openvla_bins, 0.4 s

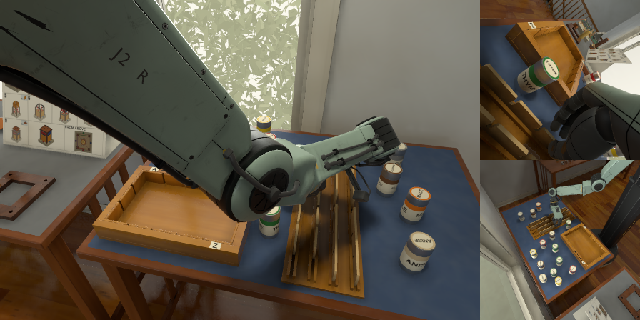R 160 82 799, 11 53 84, -97 -13 21, 14, tips 19 40 149, 31 73 150, 8 73 150, -14 48 80. Base. Camera 622, -3 -79 -61

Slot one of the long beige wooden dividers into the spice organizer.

128 139 136 128 128 128 5 128 132 128 128 123 128 128 122 128 128 128 128 128 128 128
